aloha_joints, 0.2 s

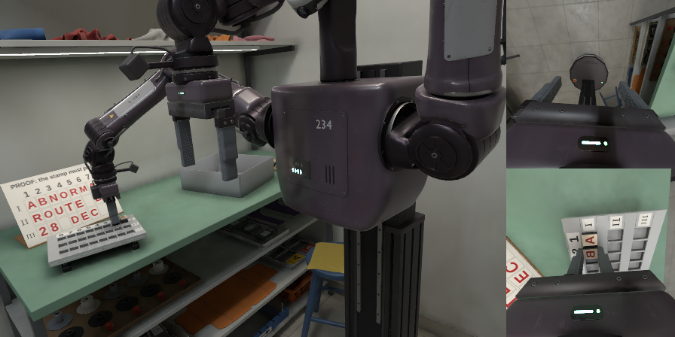R joints -23 125 -21 85 -45 36 -73, 382 -614 69, -1 1 -100, 10 99 1, 26. L joints 166 9 -124 105 -49 68 -172, 375 7 343, 0 0 -100, 0 -100 0, 110. Torso joints 667. Base. Camera 611 438 469, -57 -77 -27, -78 61 -8
[2.898, 0.162, -2.169, 1.828, -0.854, 1.179, -3.005, 1.00, -0.394, 2.186, -0.367, 1.483, -0.780, 0.631, -1.280, 0.23, 0.667, 0.000, 0.000, 0.000]

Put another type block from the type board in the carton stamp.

[2.899, 0.163, -2.169, 1.829, -0.854, 1.179, -3.005, 1.00, -0.393, 2.175, -0.369, 1.487, -0.772, 0.617, -1.277, 0.34, 0.667, 0.000, 0.000, 0.000]
